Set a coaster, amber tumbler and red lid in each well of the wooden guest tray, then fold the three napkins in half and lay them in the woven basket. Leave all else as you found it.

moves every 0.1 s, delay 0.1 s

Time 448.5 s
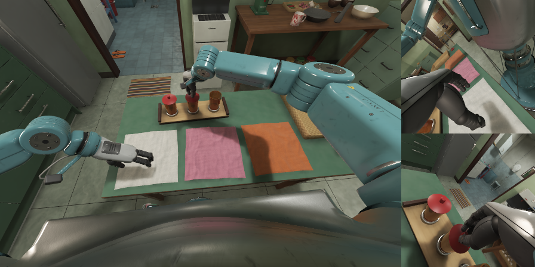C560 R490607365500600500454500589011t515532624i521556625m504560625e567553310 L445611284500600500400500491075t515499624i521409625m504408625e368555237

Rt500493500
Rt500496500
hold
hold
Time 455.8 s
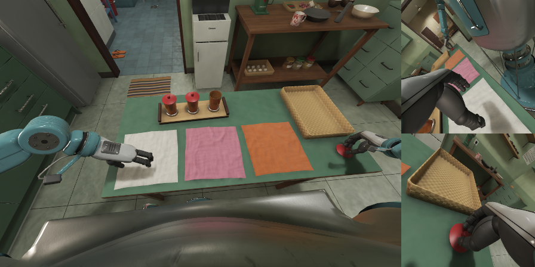C560 R661633307500600500543500590022t515529624i522566626m504565626e636534237 L445611284500600500400500491075t515499624i521409625m504408625e368555237

Rt500504500i500494500m500494500
Rt500505500i500493500m500494500
Ri500494500m500494500
Rt499500500i500494500m500499500
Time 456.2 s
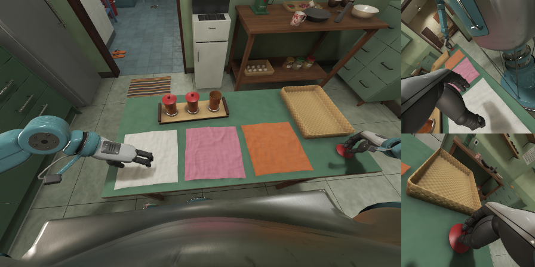C560 R661633307500600500543500590011t515534625i522559626m504559626e636534237 L445611284500600500400500491075t515499624i521409625m504408625e368555237

Rt500503499i499498499m500498499
R500500500t500507498i499496498m500497498
Rt501512497i499495498m500495498
Rt501509497i500496498m500496498
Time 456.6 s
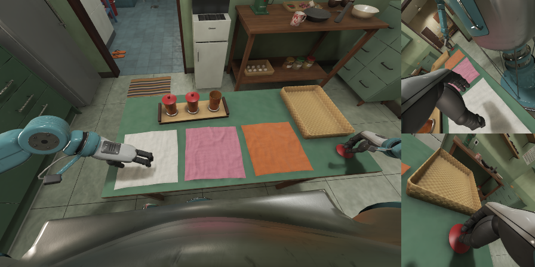C560 R661633307500600500543500590006t515535625i521554625m504558626e636534237 L445611284500600500400500491075t515499624i521409625m504408625e368555237

hold
Rt500507498m501495498
hold
hold
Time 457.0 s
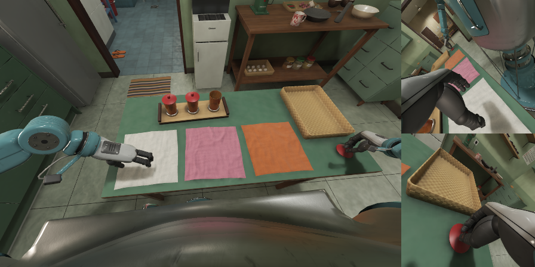C560 R661633307500600500543500590004t516536624i521553625m504558626e636534237 L445611284500600500400500491075t515499624i521409625m504409625e368555237

R500498500
R500495500
R500491500
R500487500
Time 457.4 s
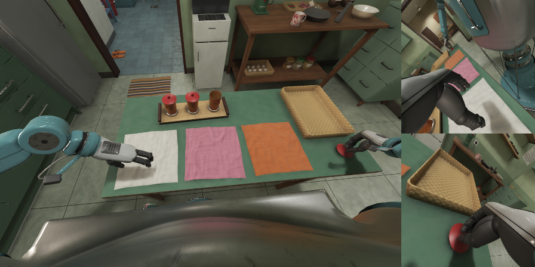C560 R661632307500600500543500590005t516536625i521553625m504558626e636533237 L445611284500600500400500491075t515499624i521409625m504408625e368555237

R499482500
R499477500
R496473501e499488488
R492471503
